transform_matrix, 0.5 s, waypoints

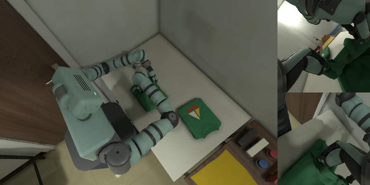R 355 104 896, 2 -39 -92, -4 92 -39, 0, tips 16 37 102, 18 49 106, 3 45 104. L 474 107 897, 2 -38 -93, -5 92 -38, 0, tips 14 -36 102, 18 -48 106, 3 -45 105. Base. Camera 207 -332 1859, 12 40 -91, 84 -53 -12
right matrix: -0.999 -0.042 0.022 0.355 -0.047 0.921 -0.386 0.104 -0.004 -0.386 -0.922 0.896; gripper: 0.000; thumb: 0.016 0.037 0.102; index: 0.018 0.049 0.106; middle: 0.003 0.045 0.104
left matrix: -0.999 -0.048 0.017 0.474 -0.051 0.924 -0.379 0.107 0.002 -0.379 -0.925 0.897; gripper: 0.000; thumb: 0.014 -0.036 0.102; index: 0.018 -0.048 0.106; middle: 0.003 -0.045 0.105
base: 0.000 0.000 0.000

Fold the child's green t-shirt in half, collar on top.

right matrix: -0.999 -0.039 0.026 0.353 -0.047 0.891 -0.452 0.137 -0.005 -0.453 -0.892 0.863; thumb: 0.023 0.080 0.064; index: 0.015 0.012 0.080; middle: 0.005 0.027 0.093
left matrix: -0.999 -0.045 0.021 0.473 -0.050 0.891 -0.452 0.139 0.001 -0.453 -0.892 0.864; thumb: 0.022 -0.079 0.064; index: 0.015 -0.009 0.078; middle: 0.005 -0.026 0.093
